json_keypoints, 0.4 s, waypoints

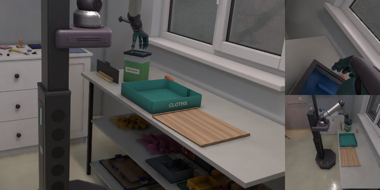R 515 410 220, -2 4 -100, 81 58 1, 96, tips 15 -12 123, 20 97 126, 4 103 125, -13 104 121, -27 96 106. Base. Camera -488 -1629 660, 44 84 -31, 90 -44 7
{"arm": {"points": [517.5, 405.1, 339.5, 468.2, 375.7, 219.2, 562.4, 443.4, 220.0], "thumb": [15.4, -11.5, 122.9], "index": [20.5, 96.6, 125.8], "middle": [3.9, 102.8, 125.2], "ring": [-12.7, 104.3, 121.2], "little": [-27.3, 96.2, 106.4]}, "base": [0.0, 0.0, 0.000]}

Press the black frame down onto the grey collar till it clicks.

{"arm": {"points": [514.8, 409.1, 346.9, 472.4, 378.4, 226.8, 557.9, 439.2, 226.9], "thumb": [15.5, -4.2, 124.2], "index": [21.5, 95.6, 124.8], "middle": [3.9, 96.1, 125.2], "ring": [-12.7, 96.2, 121.5], "little": [-28.0, 97.4, 105.7]}, "base": [-0.2, 0.1, 0.000]}
